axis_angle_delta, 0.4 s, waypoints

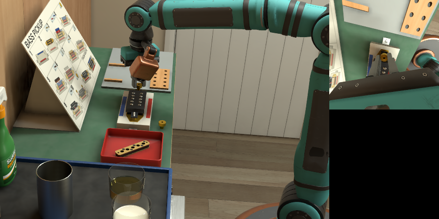R 610 -150 63, 0 0 -100, -88 -47 0, 20. Camera 448 1371 858, 4 -86 -50, -99 -9 7

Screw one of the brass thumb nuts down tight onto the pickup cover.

position: 0.0 -0.1 0.0; rotation: 0.00 0.00 -1.00 61.3; gripper: 1.0
